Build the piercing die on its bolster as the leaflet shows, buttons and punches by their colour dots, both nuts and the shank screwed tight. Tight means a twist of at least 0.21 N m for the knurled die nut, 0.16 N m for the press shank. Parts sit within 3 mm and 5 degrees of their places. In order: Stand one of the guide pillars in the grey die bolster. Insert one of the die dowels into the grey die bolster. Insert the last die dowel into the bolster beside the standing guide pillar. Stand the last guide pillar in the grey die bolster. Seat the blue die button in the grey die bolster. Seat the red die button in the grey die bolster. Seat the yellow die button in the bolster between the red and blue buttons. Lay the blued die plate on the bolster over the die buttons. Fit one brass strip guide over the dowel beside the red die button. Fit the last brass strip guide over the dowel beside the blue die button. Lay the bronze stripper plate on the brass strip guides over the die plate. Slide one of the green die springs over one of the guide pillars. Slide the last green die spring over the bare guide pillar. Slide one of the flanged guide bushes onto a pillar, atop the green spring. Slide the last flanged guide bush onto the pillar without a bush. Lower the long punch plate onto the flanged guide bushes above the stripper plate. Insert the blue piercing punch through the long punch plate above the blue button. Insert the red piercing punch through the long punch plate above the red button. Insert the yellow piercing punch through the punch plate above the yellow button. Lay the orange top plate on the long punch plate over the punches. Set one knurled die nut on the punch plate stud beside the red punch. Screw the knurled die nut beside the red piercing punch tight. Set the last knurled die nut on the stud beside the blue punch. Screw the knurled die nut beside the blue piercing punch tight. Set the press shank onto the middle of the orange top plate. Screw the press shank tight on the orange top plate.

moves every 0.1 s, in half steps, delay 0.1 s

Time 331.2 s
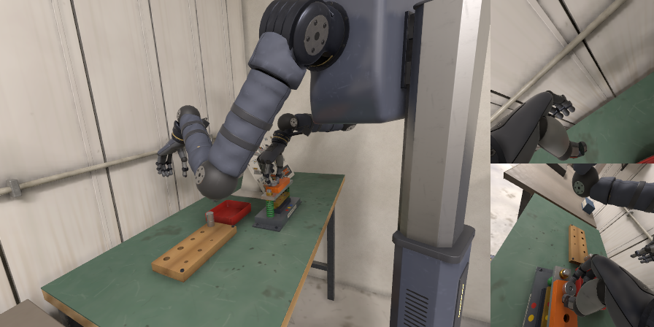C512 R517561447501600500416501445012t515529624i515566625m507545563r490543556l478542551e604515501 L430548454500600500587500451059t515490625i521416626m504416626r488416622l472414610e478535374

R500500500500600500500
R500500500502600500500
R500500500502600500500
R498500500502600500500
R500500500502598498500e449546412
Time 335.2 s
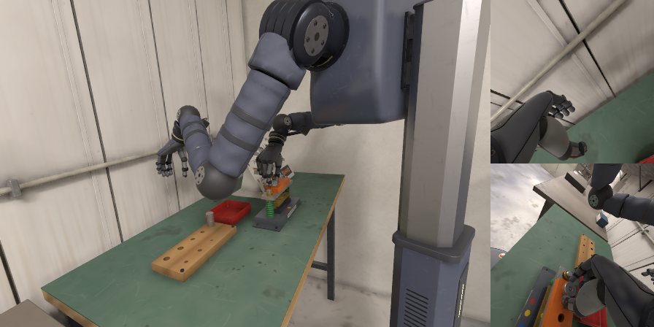C512 R517561447500600500439500421015t515526624i515569625m507544574r490540566l479539560e599510505 L430548454500600500587500451059t515490625i521416626m504416626r488416622l472414610e478535375

Rt500499500i500497501
Ri500496500
Rt500506499i500496499
Rt502524493i503480493m500500498r500500498l500501498
Rt504539483i506466484m500500497r500500497l501500497
Rt506544477i508461478m500500497l501501497
Rt506542478m500500497r500500497l501501497
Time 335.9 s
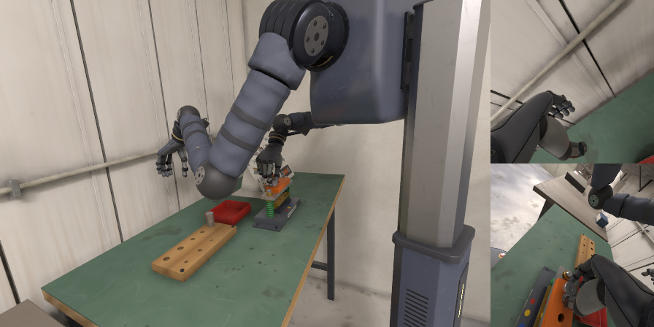C512 R517561447500600500439500421011t515529624i516565625m507544573r490540565l478539559e599510505 L430548454500600500587500451059t515490625i521416626m504416626r488416622l472414610e478535375

Rt506543478i508459477m500500497r500500497
Rm500500497l500500498
Rm500500497r500500497l500500498
hold
R500498500500502500500t506543477m500500497r500501497l500501498
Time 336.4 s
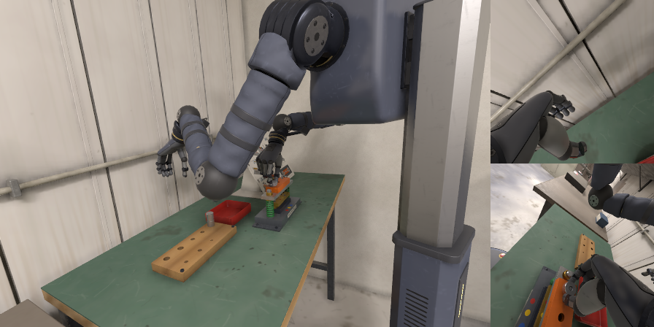C512 R517561447500600500439500421009t515530624i515565625m507544568r490540560l479540554e599510505 L430548454500600500587500451059t515490625i521416626m504416626r488416622l472414610e478535375

R500498500500518500500
R500500500500540500500m500500497r500501498l500501498
R500498500500552500500
R500498500500552500500
R498498500500536500500t509542478m500501499r499501499
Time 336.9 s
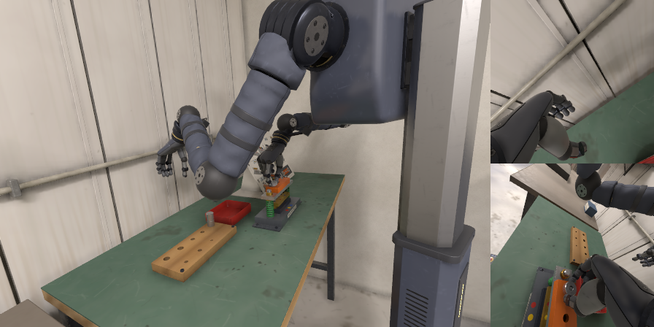C512 R517561447500600500421500438009t512531624i516565625m507544564r490541557l478541551e603513504 L430548454500600500587500451059t515490625i521416626m504416626r488416622l472414610e478535375

hold
hold
R498498502502512500500t513542477r500502499
R500498500500522500500
R500498500500516500500
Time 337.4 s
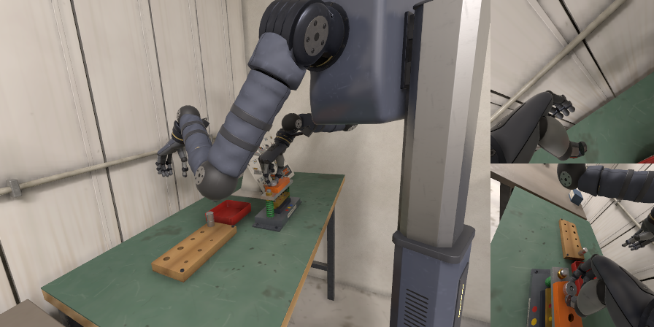C512 R517561447500600500411500455009t510531624i516565625m507545563r490542556l478541551e605516501 L430548454500600500587500451059t515490625i521416626m504416626r488416622l472414610e478535375

hold
hold
R500498500500502500500t514542477
hold
hold
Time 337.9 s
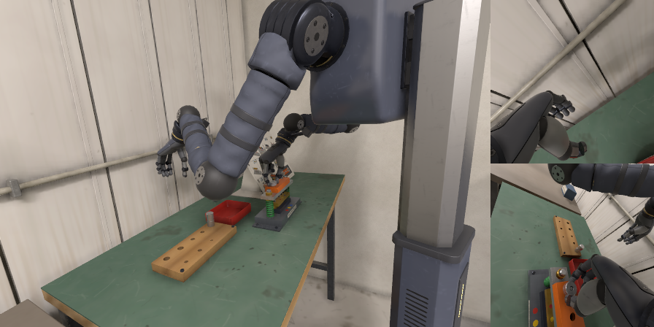C512 R517561447500600500408500461009t511531624i516565625m507545563r490543556l478541551e606518500 L430548454500600500587500451059t515490625i521416626m504416626r488416622l472414610e478535375

hold
R500500500500512500500
R500498500500522500500
R500498500500516500500
hold
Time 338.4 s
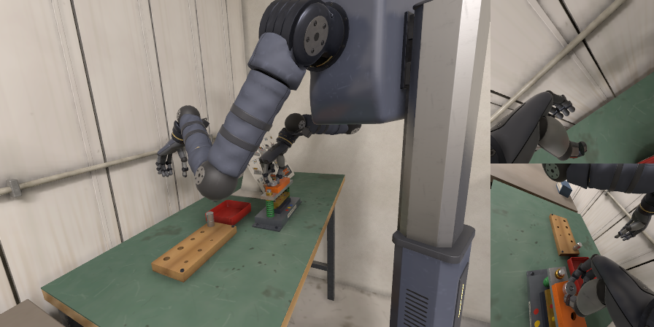C512 R517561447500600500405500468009t512531624i516565625m507545563r490543556l478541551e607520499 L430548454500600500587500451059t515490625i521416626m504416626r488416622l472414610e478535375

Rt514543477i508460478
hold
R500498500500504498500
R500498500500510498500
R500498500500516500500
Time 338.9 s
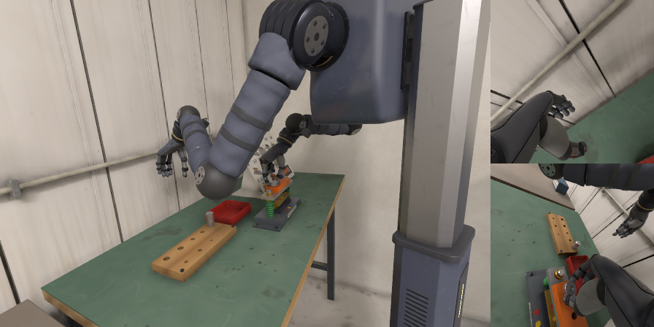C512 R517561447500600500404500471010t514530624i515565625m507545563r490543556l478541551e607520498 L430548454500600500587500451059t515490625i521416626m504416626r488416622l472414610e478535375

R500498500502514502500
hold
R500498500500502500500i509461479
hold
hold
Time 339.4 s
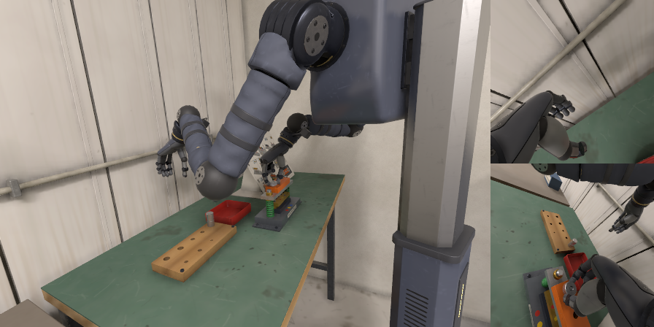C512 R517561447500600500402500478010t513530624i515565625m507545563r490543556l478541551e607522496 L430548454500600500587500451059t515490625i521416626m504416626r488416622l472414610e478535375

hold
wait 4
R500498500500510500500
R500498500500518500500
R502498500500514500500
hold
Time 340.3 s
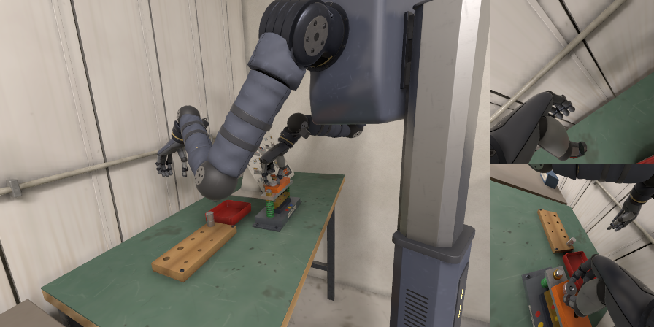C512 R517561447500600500402500482010t513530624i515565625m507545563r490543556l478541551e607523495 L430548454500600500587500451059t515490625i521416626m504416626r488416622l472414610e478535375

hold
R500498500500512500500
R500498500500518500500t514543476i508461480
R502496500500514500500
hold
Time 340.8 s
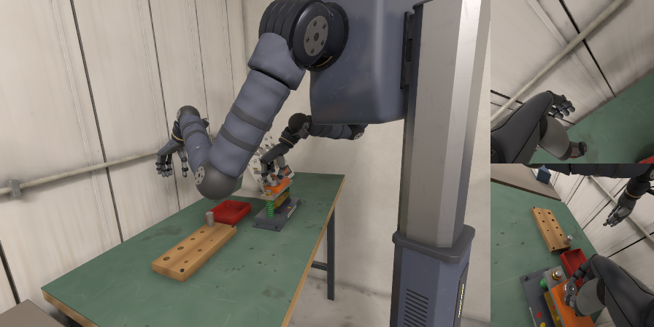C512 R517561447500600500400500491010t513531624i515565625m507545563r490543556l478541551e608525494 L430548454500600500587500451059t515490625i521416626m504416626r488416622l472414610e478535375

R500498500
Rt515543476i508460479
hold
R500498498500510500500
R500498500500518500500e494508491
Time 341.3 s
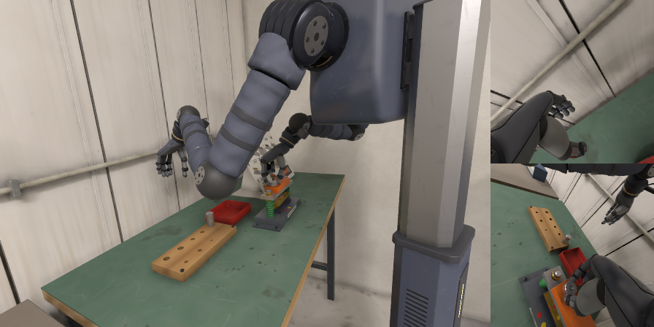C512 R517561447500600500400500493010t513531624i515566625m507545563r490543556l478541551e608525493 L430548454500600500587500451059t515490625i521416626m504416626r488416622l472414610e478535375

R502498500500514500500
Ri508461480
hold
hold
Rt509524491i503478492
Rt499500500i499500500
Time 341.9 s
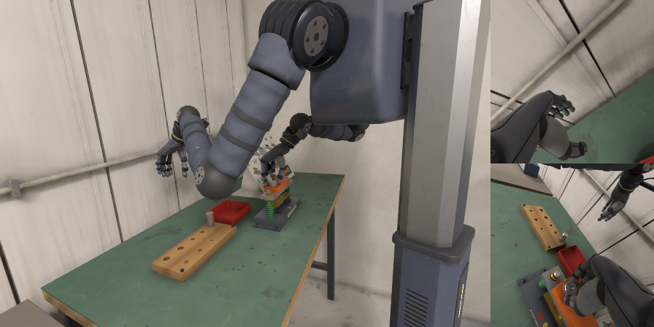C512 R517561447500600500400500501010t513531624i516566625m507545563r490543556l478541551e607526492 L430548454500600500587500451059t515490625i521416626m504416626r488416622l472414610e478535375

Rt500498500i499501500
Rt500497500i499502500
Rt501497500i500503500
Rt502490500i500507500m500499503r500499502l500499502
Rt502492500i500508500m500499507r500496504l501497503
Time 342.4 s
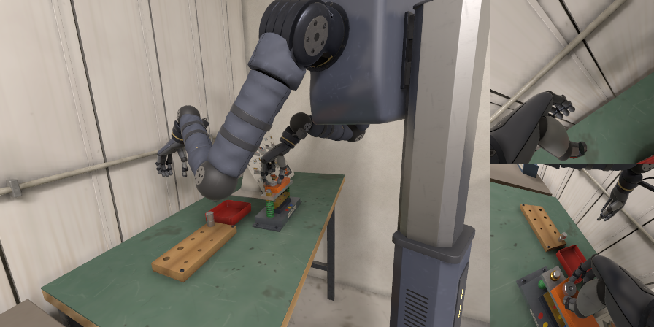C512 R517561447500600500400500502016t512527624i515570625m507545563r490543556l478541551e607526492 L430548454500600500587500451059t515490625i521416626m504416626r488416622l472414610e478535375

Rt502495500i500504500m499499508r500499505l500498505
Ri500499500m499500506r500499503l500499503
Ri500497500m500500505r500501504l500500502
Rm500500503l501500502
Rt501501500r500501503
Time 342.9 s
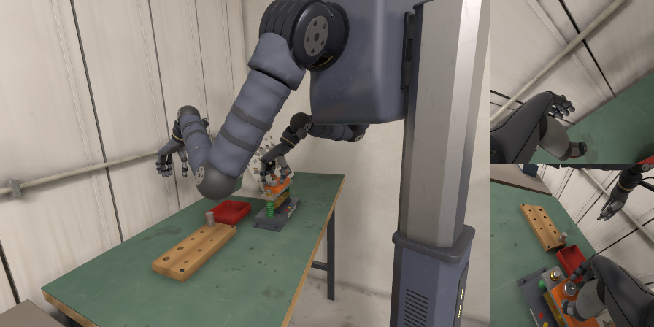C512 R517561447500600500400500502024t514520624i515574625m506543573r490541562l478539556e607527492 L430548454500600500587500451059t515490625i521416626m504416626r488416622l472414610e478535375

Rm500500501r500500502l501500502
Rl500500502
Rr500499501
Rr500499501
hold
Rr500499501
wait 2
R498500500
R496500499
hold
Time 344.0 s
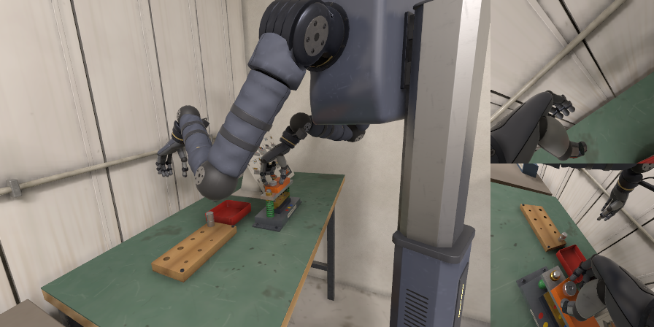C512 R517561447500600500400500502023t515521624i515573625m506543574r490540566l478539559e607527492 L430548454500600500587500451059t515490625i521416626m504416626r488416622l472414610e478535375

hold
hold
Rt500504500i500495500
hold
Rt500504500i500495500
Rt500504500i500495500
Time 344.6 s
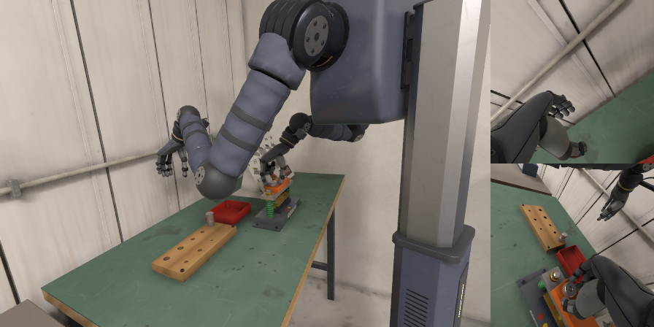C512 R517561447500600500400500502017t515524624i515569626m506543574r490540566l478539559e607527492 L430548454500600500587500451059t515490625i521416626m504416626r488416622l472414610e478535375

Ri500495500
Rt500503500i500494500
Rt500501500i500498499
Rt501514496i502484495m500500499r500501498l501500499
Rt503529490i505471488m500500497r500500497l501500497
Rt504539482i507462480r500500497
Rt504540481i508461479m500500497r500500497l501500497
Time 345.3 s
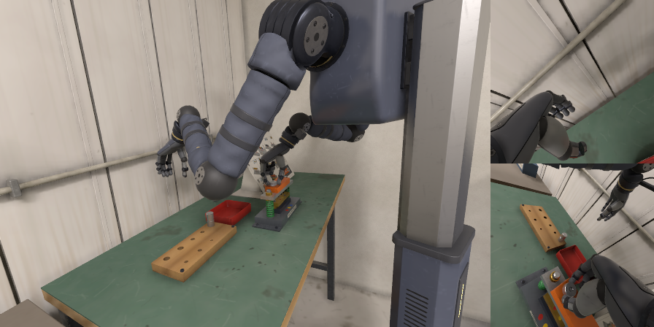C512 R516561446500600500400500502011t515528624i515564625m506543573r490540564l479539558e607527492 L430548454500600500587500451059t515490625i521416626m504416626r488416622l472414610e478535375

Rt505541479i509460477m500500497r500500497l501500498
Ri508460477m500500497r500500497l500501498
Rm500500497r500500497l500500498
Rt504539480m500500497l500500498
R500500502500510500500m500500497r500501497l500501498
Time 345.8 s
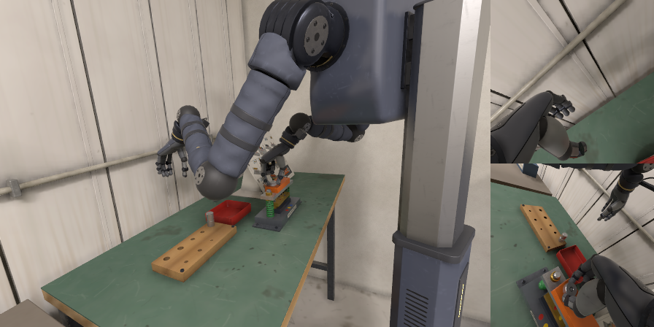C512 R517561446500600500400500502009t516530624i516564625m507544568r490540560l479540554e607527492 L430548454500600500587500451059t515490625i521416626m504416626r488416622l472414610e478535375

R500500502500528500500
R500500502502530498500m500500497l500501499
Rt506539480m500501498r499501499l500501499
R501500504500504500500
hold
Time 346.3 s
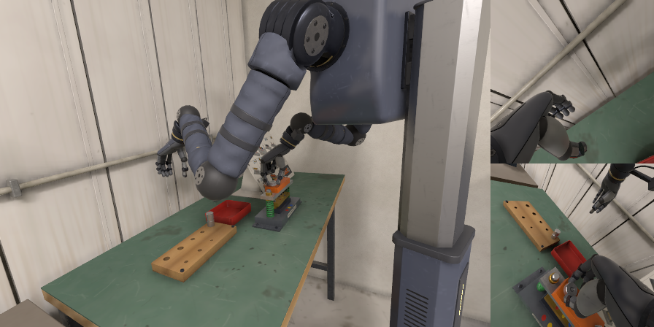C512 R517561446500600500402500517009t512530623i516564625m507544564r490541557l479541552e606530487 L430548454500600500587500451059t515490625i521416626m504416626r488416622l472414610e478535375

Rt509539480m500501499r500501499l500501499
R501500504502506500500
R501500504502518498500
R502500502500520498500
R501500504
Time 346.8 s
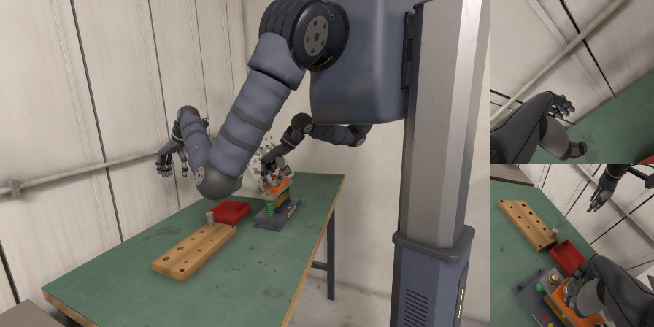C512 R517561446500600500403500523010t512530623i517564625m507545563r490542556l478542551e605531486 L430548454500600500587500451059t515490625i521416626m504416626r488416622l472414610e478535375

Rt512539480r500501500
hold
hold
R501500504500512500500
R501500504500522500500
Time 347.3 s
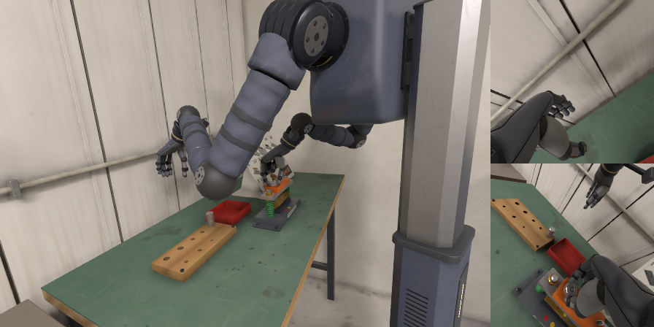C512 R516561446500600500404500528010t511530623i517564625m507545563r490543556l478542551e605532485 L430548454500600500587500451059t515490625i521416626m504416626r488416622l472414610e478535375

R501500504500518500500t513540479
hold
hold
R503500505502514498500
R503500505502524498500
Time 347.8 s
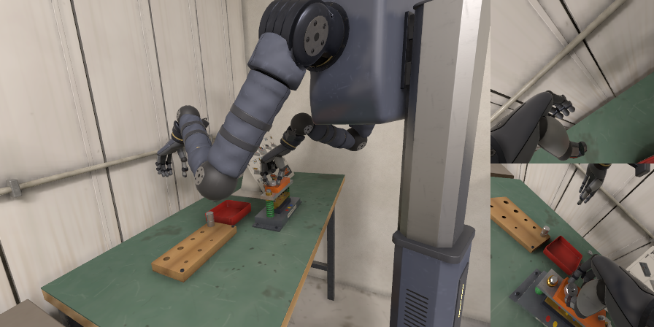C512 R516561446500600499407500537009t511530623i517564625m507545563r490543556l478542551e604534482 L430548454500600500587500451059t515490625i521416626m504416626r488416622l472414610e478535375

Rt515540479
R503500505500508500500
R504500509t510537480i506463479
Rt496521488i506470481
Rt493513493i506472482
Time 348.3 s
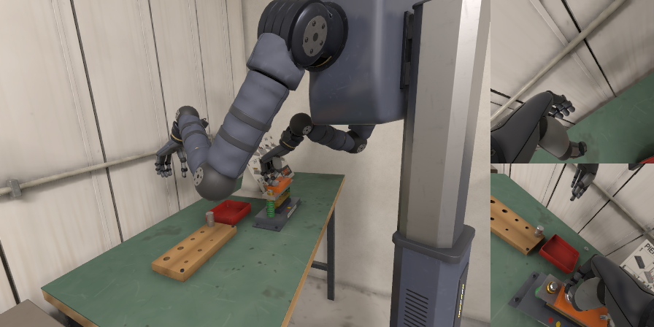C512 R515561445499600500412500547000t527551616i518551621m507545562r490543556l478542551e602536478 L430548454500600500587500451059t515490625i521416626m504416626r488416622l472414610e478535374

Rt493511495i506474484
Rt493511494
Ri506475482
Ri506474482
R511502506t493510494i506475483r500501499
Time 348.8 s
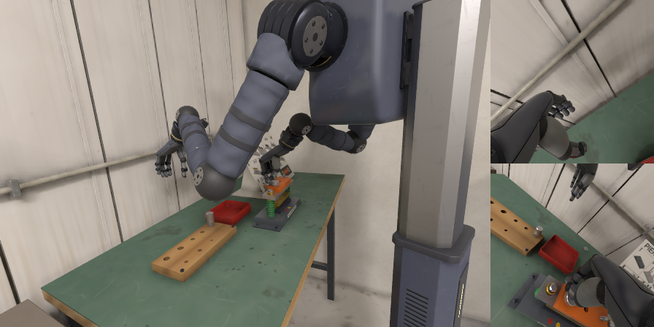C512 R515561446499600499412500548000t527557614i518548621m507545562r490543556l478542551e602536478 L430548454500600500587500451059t515490625i521416626m504416626r488416622l472414610e478535375

R507502506t492503498i503482490m500501498r500501498l500501498
R507500504t491496501i501489495m500501497
Rt491490504i500497500r499501498
R508502502500498498500t488484506i495504503m500501498r499501498l500501498
R504502501t485482507i491514506m499497514r500496512l501496511e500494508
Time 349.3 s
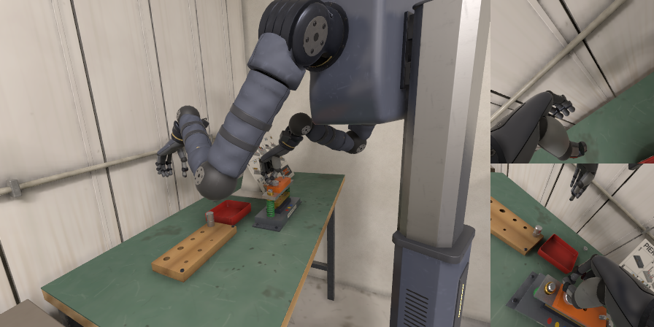C512 R515560446499600500412500548000t532551615i523547622m507546560r490544554l478543549e602536478 L430548454500600500587500451059t515490625i521416626m504416626r488416622l472414610e478535375

Rt489482506
Rt493488504i497507502
Rt493489504i499501500
R504500501500500500500t492490504
R504500501t492491504i499499499
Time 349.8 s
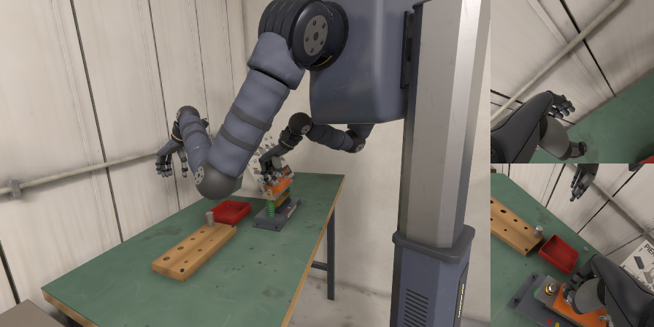C512 R515560446500600500412500548000t524542619i515561628m506543574r490540566l478539560e601536479 L430548454500600500587500451059t515490625i521416626m504416626r488416622l472414610e478535374

Ri500500499
Ri500500499
Rt493493503
R505504503t493494503
hold
Rt493495503
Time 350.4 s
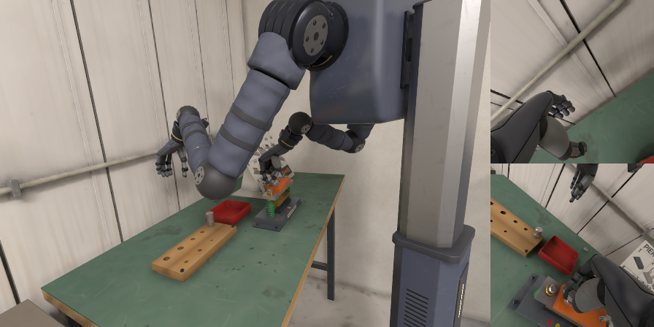C512 R514560445499600499412500548000t522541621i515559626m506543574r490540566l478539560e601536478 L430548454500600500587500451059t515490625i521416626m504416626r488416622l472414610e478535374

Rt493495503
R505504503t493496503
R505498505t493496503
R505490505t493497502
R505484505t493499502
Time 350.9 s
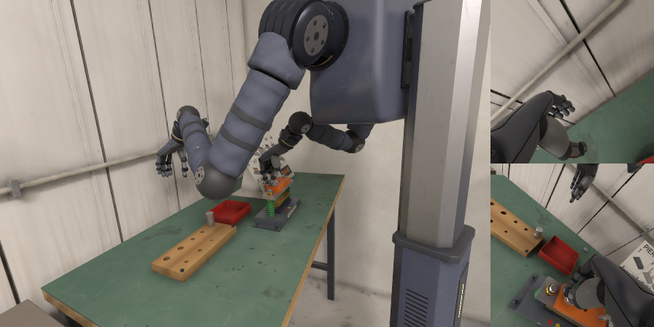C512 R515559445499600499412500548000t522543623i515559626m506543574r490540566l478539560e600536478 L430548454500600500587500451059t515490625i521416626m504416626r488416622l472414610e478535374

R505482503t494504498i501490497
R504480503t497522490i505473489m501500498r500501498l500500498
R500482500t504536478i508461477m501500497r500500497l501500497
R498490500t505535477i508463476m500500497r500500497
Rt503527484i506471483m500500497r500500497l501501497
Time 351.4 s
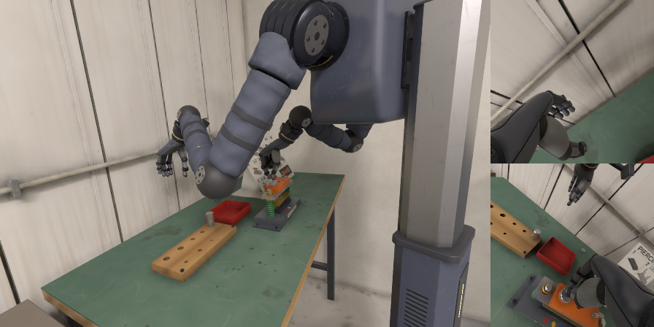C512 R515555446500600500412500548000t516545623i517553625m506544572r490540564l479539558e599535479 L430548454500600500587500451059t515490625i521416626m504416626r488416622l472414610e478535375

R500498500t502519489i504478489m500500497r500500497
Rt501510494i502487494m500500497r500500497l500500498
Rt500501498i500496499m500500497r500500497l500500498
Rt500496500i500502501m500500497l500500498
Rt500495501i500504502m500500499
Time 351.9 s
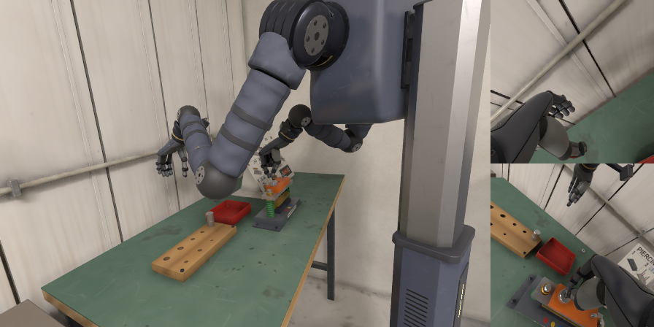C512 R515554446500600500412500548000t515543622i516553625m506544568r490540560l479540554e598535479 L430548454500600500587500451059t515490625i521416626m504416626r488416622l472414610e478535375

Rt500488501i499511502m500500502r500500502l500500502
Rt499480502i498519502m500500504r500501505l501498503
Rt499480501i498519501l500499505
Rt500487501i499513500m500500502r500500504
Rt501495500m500500502l500501503
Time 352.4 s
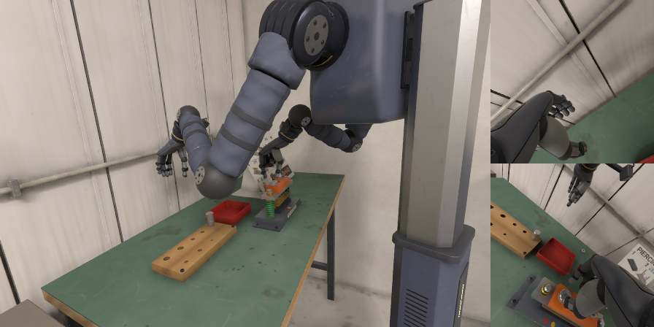C512 R515554446500600500412500548019t515524624i515571628m506544570r490541563l479539557e598535479 L430548454500600500587500451059t515490625i521416626m504416626r488416622l472414610e478535374

Rm500500502r500500502
Rt500501500i500500499m500500502
Ri500499499m500500502
Ri500499499m500500502
Ri500499499
hold
Ri500499500
Ri500499500
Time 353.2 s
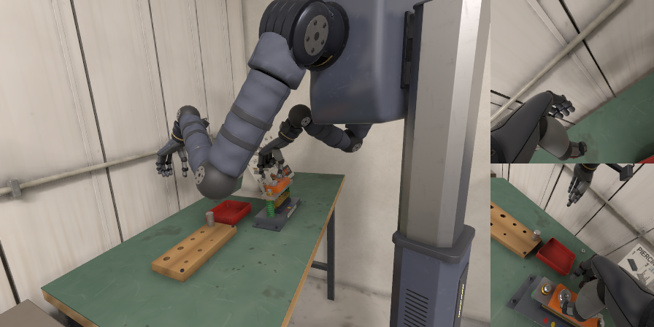C512 R515554446500600500412500548024t515520624i515575626m507544574r490541566l479539559e598535479 L430548454500600500587500451059t515490625i521416626m504416626r488416622l472414610e478535374

hold
Ri500499500 Lt500501500i500499500m500501499
Rt500501500i500499499 Lt500505501i499494501m500512496r500507498l500501500
Lt500513500i497486500m501530481r500527488l502518499
Ri500499500 Lt500518499i495482498m502536462r501539469l506541484
Lt500516497i495485497m502527459r502535455l506544462
Lt500510498i497492498r502517459l503526454
Lr501504476l501507470
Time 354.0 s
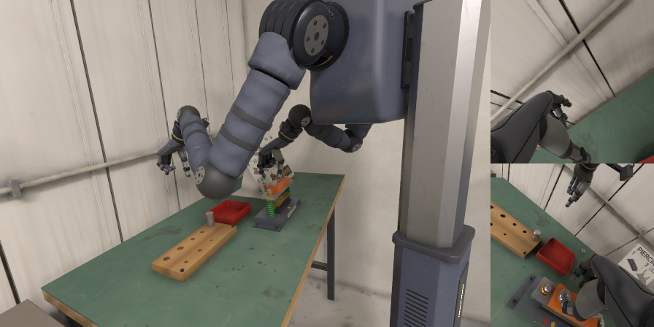C512 R515554446500600500412500548023t515520624i515574626m507544574r490541566l479539559e598535479 L430548454500600500587500451068t515508624i516397624m506454589r489456591l478455593e478535374

Lm500500494
Lm500499495l501500498
R505492505 L506504509500502500500t500488502i500508502r500500498l500499496
R511478517500498500500 L515510526500508500500i500511502m500500499r500500499
R521472537500494500500 L525522546500514500500t500488501i500513501
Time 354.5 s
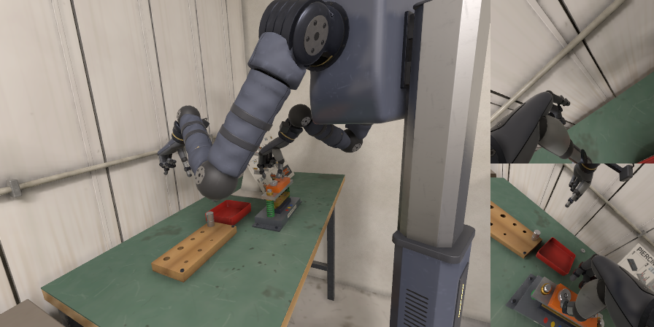C512 R515553446500600500412500548023t515520624i515573626m507544574r490541566l479539559e599535479 L431548455500600500587500451069t515510624i515396624m506456574r490460567l479462562e478535375

R533476558500492500500 L532540562500518500500t500490500i500512500
R542484574500492500500e569466553 L538554571500520500500t500491500i500511500
R548492584500492500500e585456554 L542560574500522500500t500490500i500511500
R551496586500492500500 L542564574502524500500t500490500i500511500
R556500583500492500500 L539566576502524500500t500491500i500504500
